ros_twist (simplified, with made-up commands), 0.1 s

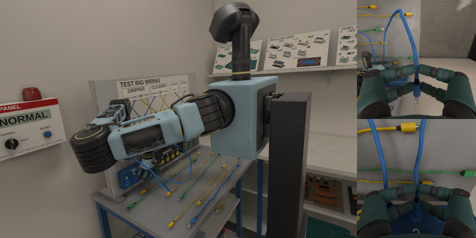R 530 50 66, 10 0 -99, -3 100 0, 0, tips 19 -7 107, 19 8 108, -19 12 108, -19 -12 108. L 442 222 270, 0 0 -100, -1 100 0, 0, tips 19 8 108, 19 -8 107, -19 -11 107, -19 13 107. Base. Camera -187 670 602, 60 -77 -23, -80 -60 -8

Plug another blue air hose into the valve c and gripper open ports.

right_twist: {linear: {x: 0.018, y: -0.004, z: -0.001}, angular: {x: 0.00, y: 0.00, z: 0.00}}
right_gripper: {position: 0.000}
right_thumb: {thumb_x: 0.000, thumb_y: 0.000, thumb_z: 0.000}
right_index: {index_x: 0.000, index_y: 0.000, index_z: 0.000}
right_middle: {middle_x: 0.000, middle_y: 0.000, middle_z: 0.000}
right_ring: {ring_x: 0.000, ring_y: 0.000, ring_z: 0.000}
left_twist: {linear: {x: -0.005, y: 0.000, z: 0.002}, angular: {x: 0.00, y: 0.00, z: 0.00}}
left_gripper: {position: 0.000}
left_thumb: {thumb_x: 0.000, thumb_y: 0.000, thumb_z: 0.000}
left_index: {index_x: 0.000, index_y: 0.000, index_z: 0.000}
left_middle: {middle_x: 0.000, middle_y: 0.000, middle_z: 0.000}
left_ring: {ring_x: 0.000, ring_y: 0.000, ring_z: 0.000}
cmd_vel: {linear: {x: 0.000, y: 0.000}, angular: {z: 0.00}}
